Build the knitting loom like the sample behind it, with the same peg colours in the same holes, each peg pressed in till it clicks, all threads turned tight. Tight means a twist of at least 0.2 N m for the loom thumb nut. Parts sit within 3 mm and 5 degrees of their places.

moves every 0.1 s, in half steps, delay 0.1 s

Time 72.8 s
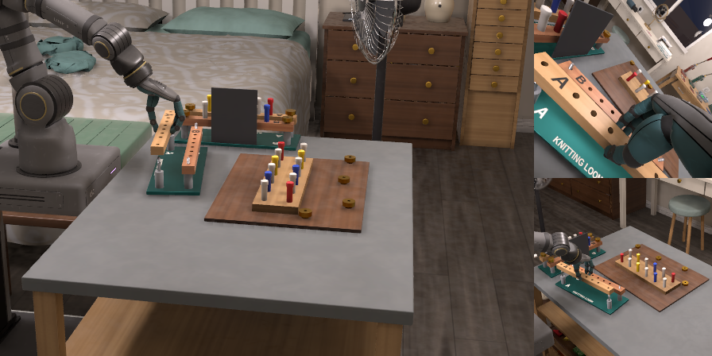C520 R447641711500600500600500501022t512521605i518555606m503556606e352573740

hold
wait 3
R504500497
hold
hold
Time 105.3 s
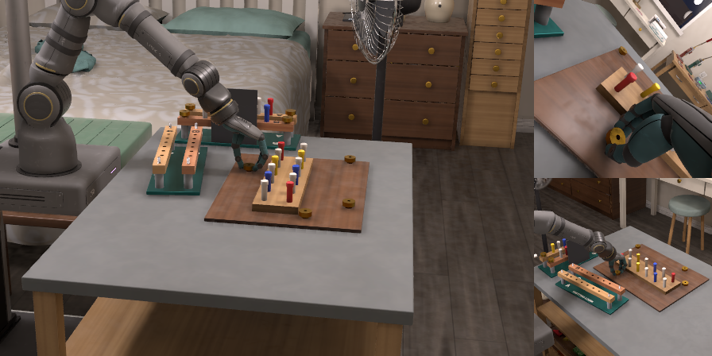C520 R492661710499600500599501486019t513524604i518556605m503554605e402575733

Rt501509498i500494499m500496499
hold
R497494501
R495484506500496500500
R490476511500488500500
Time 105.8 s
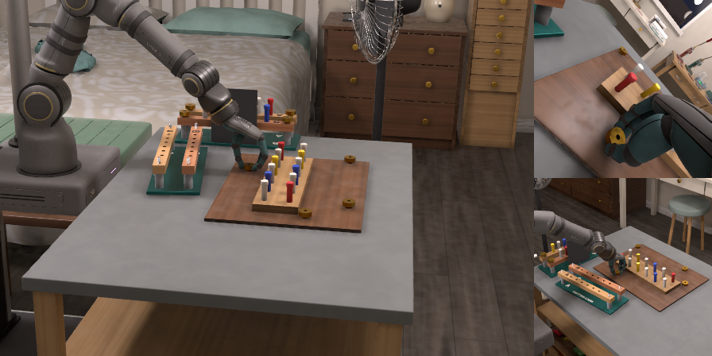C520 R492661710499600500599501486018t513524604i518556605m503554605e402574733

R483474516500476500500
R479476521500464500500
R477478524500456500500
R475478528500452500500
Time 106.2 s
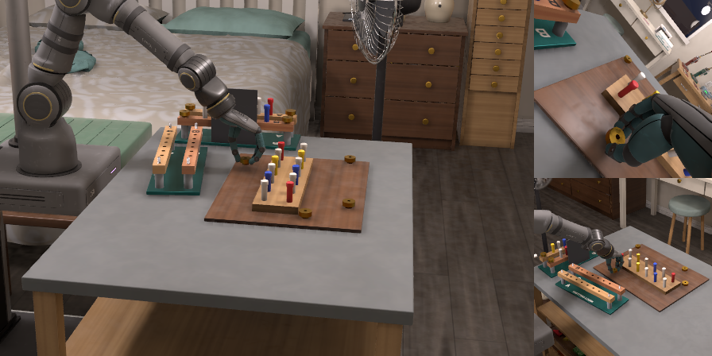C520 R490657712499600500600501497018t513524604i518556605m503554605e399573733

R473480527501450498500
R471482528500450500500
R471482528500448500500
R472482529500448500500
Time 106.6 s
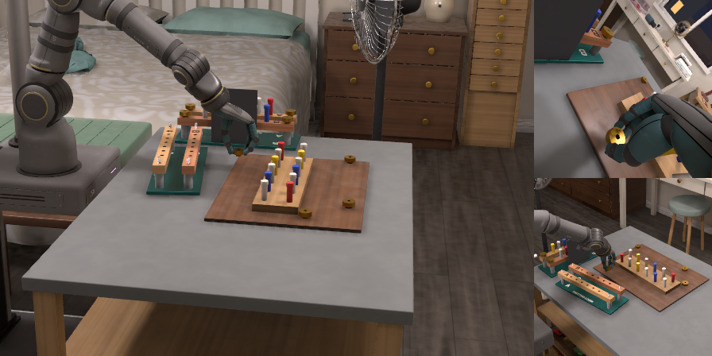C520 R485654717500600499597500524018t513524604i518556605m503554605e395572731

R472482529502448501500
R472484529502450501500
R472484529502450501500
R472484529500450500500
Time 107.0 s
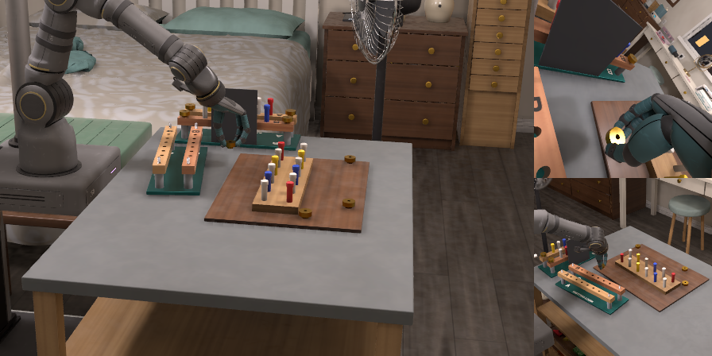C520 R481651722500600499586500551018t513524604i518556605m503554605e393571731

R471484528500450500500
R471484528500450500500
R471484528502450501500
R472484529502448501500
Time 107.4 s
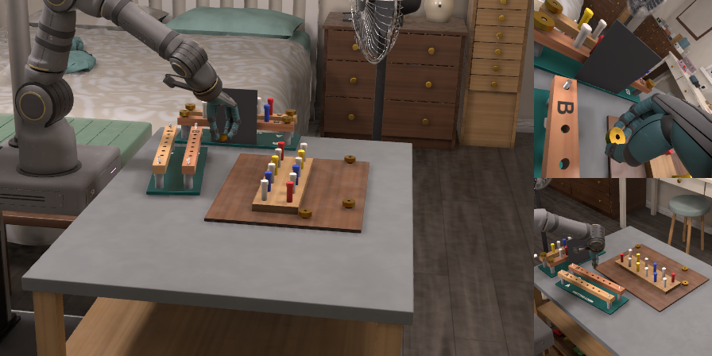C520 R476649727500600499568500573018t513524604i518556605m503554605e393571731

R472484529502450501500
R472484529500450500500
R471486528500450500500
R470486530500450500500
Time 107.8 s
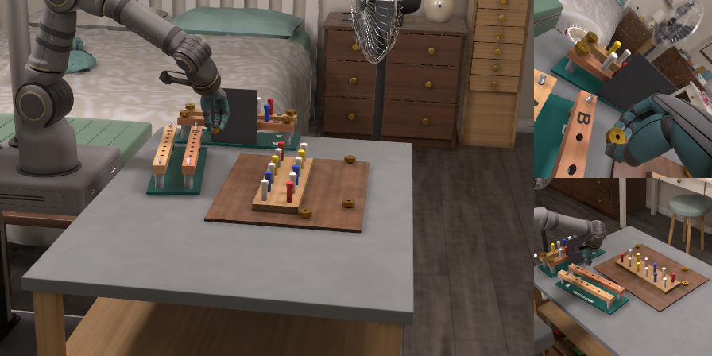C520 R471646732500600500544500590018t513524604i518556605m503554605e393571731

R472486531499448502500
R472486531499450502500
R472486529499450502500
R472488526502452501500
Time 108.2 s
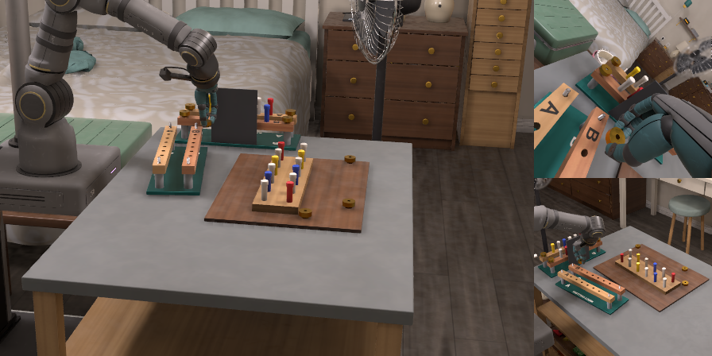C520 R466644737500600499516501599018t513524604i518556605m503554605e394572731

R474490525502456501500
R479494521502466501500
R486498515500474500500
R490500511500482500500
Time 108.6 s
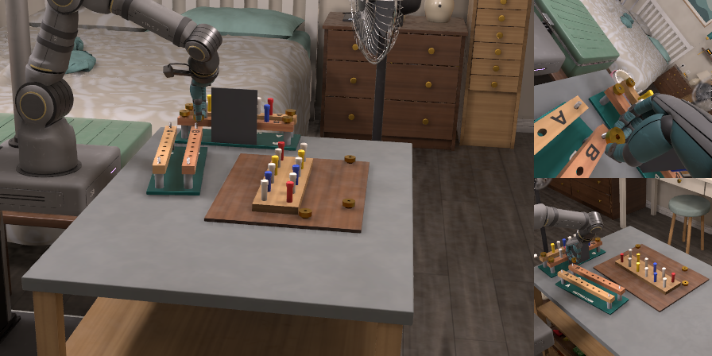C520 R462642741500600500491500600018t513524604i518556605m503554605e395572732

R495502506500488500500
hold
hold
hold
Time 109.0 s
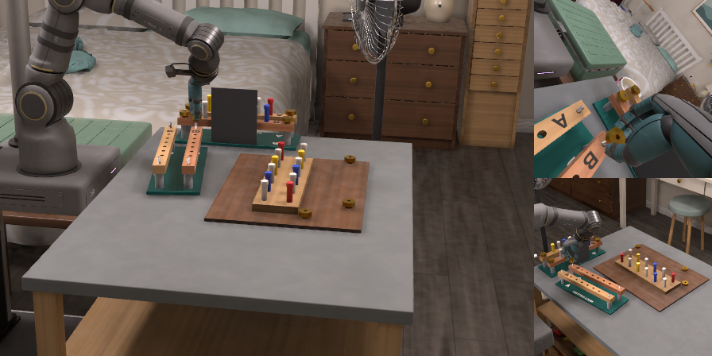C520 R461642743500600500483501598018t513524604i518556605m503554605e395572732

hold
R501500498
R504502497
R504504497
R501508498
R501510498
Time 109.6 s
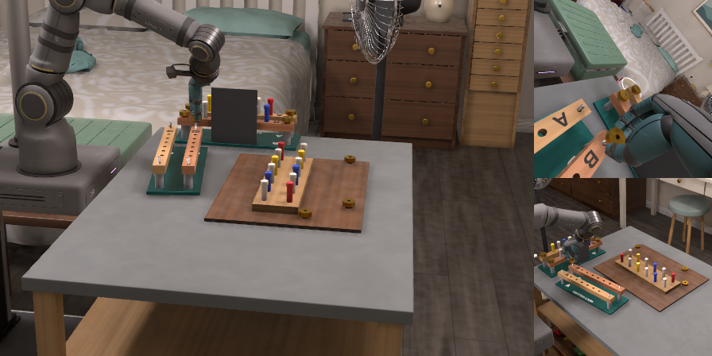C520 R461643743500600500483501598018t513524604i518556605m503554605e396572732

R500512500
R501510498i499494498
R500510500
R501510498
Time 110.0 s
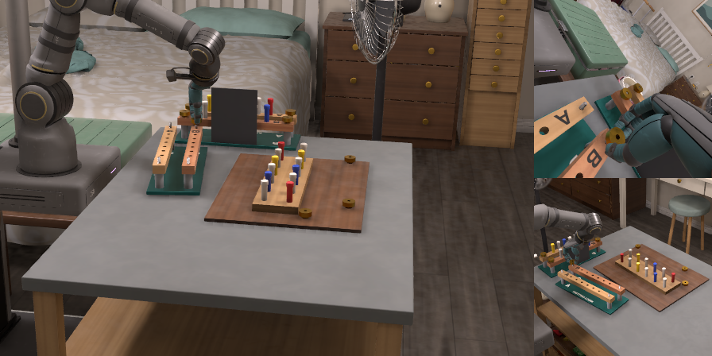C520 R461645743500600500483501598018t513524604i518556605m503554605e396572732

R501510498
R501508498
hold
Rt500508498m501498499
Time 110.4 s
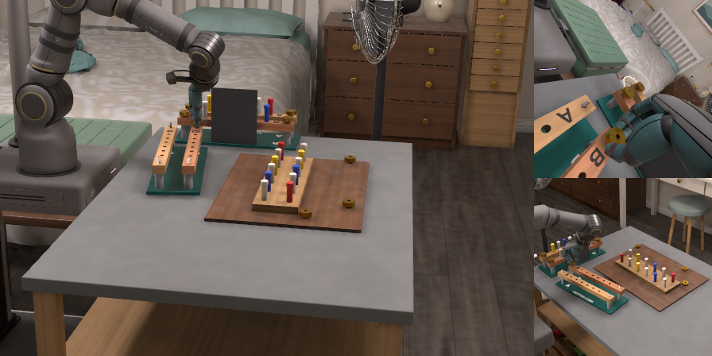C520 R461646742500600500483501598018t513524604i517556605m504553605e397572731

R500500500
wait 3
R501500498
hold
Rt500513496i500492497m500496499
Rt500515495i500490497e503500508
Rt500516495i500489497m500495498
R500500500e504500520
Rt501515496i499489497e505500522
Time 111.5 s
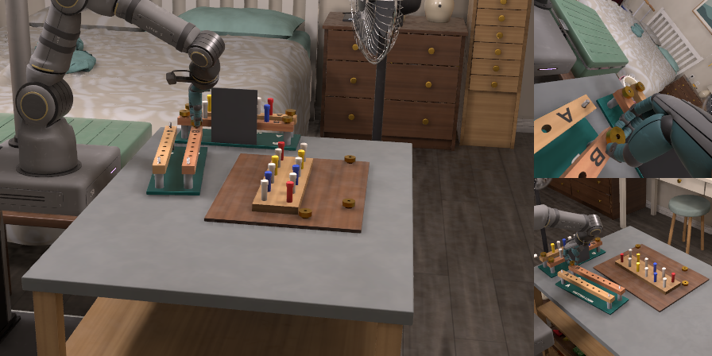C520 R461646742500600499483501598018t512525604i518556605m504554605e397572732

R500500500500502500500
R500500500500514500500
R501500498502534501500
R501500498502570501500t501513496i499491497m500496499
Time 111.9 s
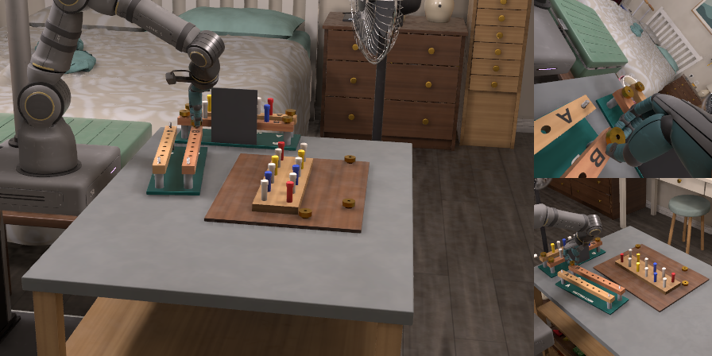C520 R461646742500600500484500599018t512524604i518555605m504553605e397572735

R503500499500602500500t502511497i500493498m500497499
R501500498500626500500
R501500498500634500500
R501500498500638500500i499493498
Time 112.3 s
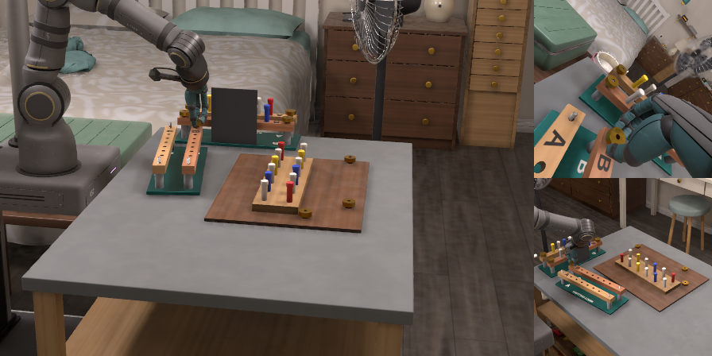C520 R461646742500600499532501595018t512524604i518555605m504553605e386569735

R502500496500638500500t502513496i499492497m500496499
R502500496501634498500t503514496i499491497
R502500496502628496500t503515495i499489497m500495498
R502498496502624496500
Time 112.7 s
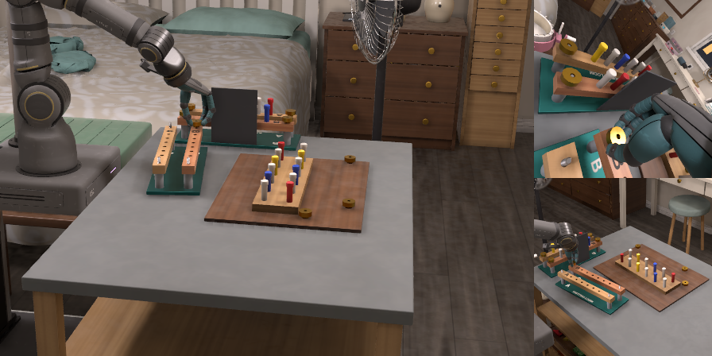C520 R461646742499600499589501545017t512525604i518556605m503554605e367569736

R504498497501622498500
R504500497501624498500
R504500497500630500500e518522609
R502500496500636500500
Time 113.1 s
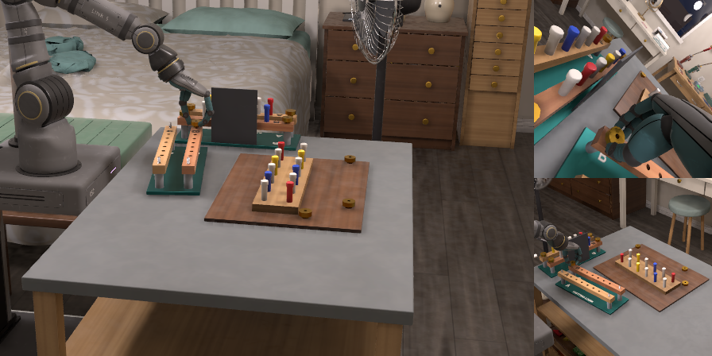C520 R461646742500600500597500478017t513524604i518555605m503553605e361571749

R502500496500640500500
R502498496498640499500
R499498497498640499500m501498500
R499498497500640500500
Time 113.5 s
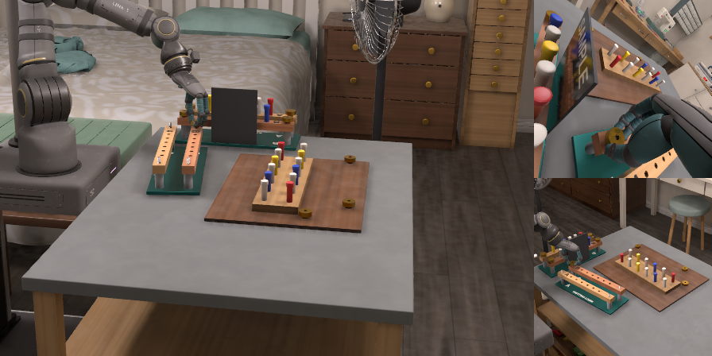C520 R461646742500600500555500416017t513523604i517554605m503552605e369575765

R499500497502642501500
R501500498502636501500
R500500500502622501500i500493497
R500500500502596501500
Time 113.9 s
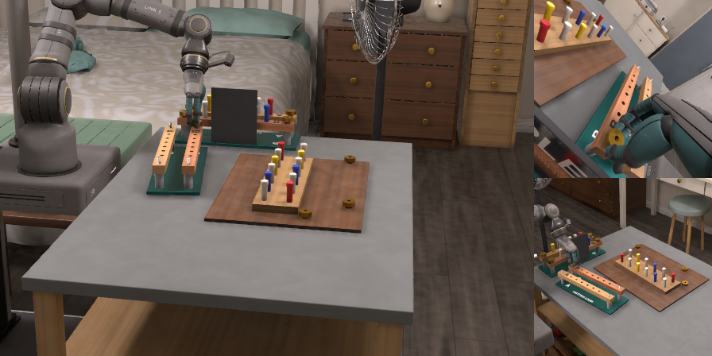C520 R461646742501600499479500402018t511522604i517553605m504552605e387584777

R500498500502558501500
hold
Rt505518495i499493498
R500498500503502499500
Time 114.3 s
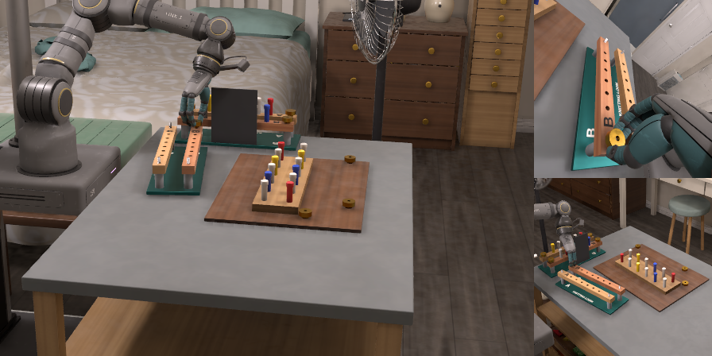C520 R461646742500600499441499419018t510522604i518553604m504552605e398590780

hold
R501498498503498499500t505514496i500494498m500498499
R501498498502486501500t502505499i500498500m500499500
R503496499502468501500t500499500i500501500m500501500e475482492
